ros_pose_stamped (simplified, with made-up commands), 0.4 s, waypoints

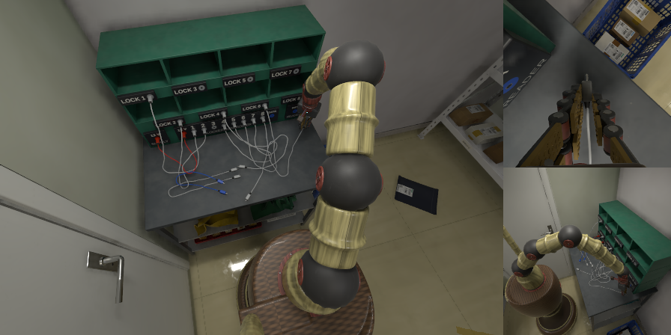R 688 -276 840, 14 -14 -98, -71 -70 0, 12. Base. Camera 45 171 1696, 48 -13 -87, -26 -97 0
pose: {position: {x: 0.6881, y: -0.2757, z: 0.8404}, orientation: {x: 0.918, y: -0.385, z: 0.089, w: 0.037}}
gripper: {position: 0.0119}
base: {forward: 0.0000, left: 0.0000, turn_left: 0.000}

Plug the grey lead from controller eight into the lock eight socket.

pose: {position: {x: 0.6855, y: -0.2764, z: 0.9249}, orientation: {x: 0.984, y: -0.146, z: 0.106, w: 0.013}}
gripper: {position: 0.0001}
base: {forward: 0.0002, left: 0.0000, turn_left: 0.000}
